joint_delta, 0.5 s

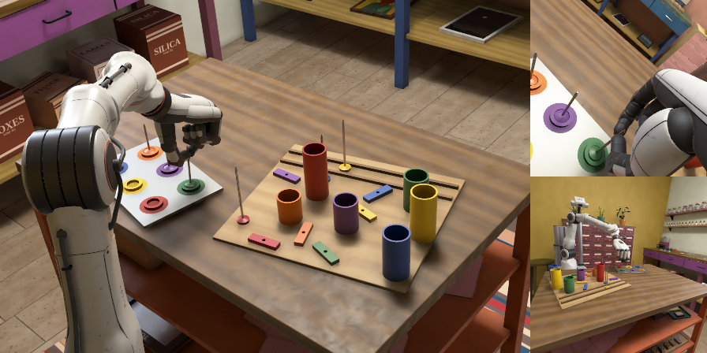R joints -37 9 100 -46 51 43, 591 313 78, 3 1 -100, 100 -2 3, 0, tips 24 56 154, 27 76 156, 10 64 89, -14 61 79, -31 60 72. Torso joints 351. Base. Camera -312 -599 902, 64 51 -57, 57 -82 -10

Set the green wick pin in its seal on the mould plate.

R462454596340438699500t502509496i502490495m500500500r500500500l501499500 B500500500
